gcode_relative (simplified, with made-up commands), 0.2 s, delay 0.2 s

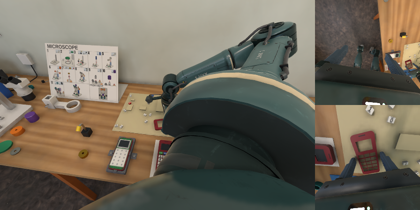R 253 -435 805, 0 0 -100, 68 -73 0, 71. L 471 96 1120, 0 0 -100, 0 -100 0, 110. Base. Head -57 43. Camera 75 -69 1286, 40 -61 -68, -84 -55 0

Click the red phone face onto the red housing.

T1 G91 G1 X0.0 Y0.1 Z-0.8 A0.0 B0.0 C0.0 S54.0
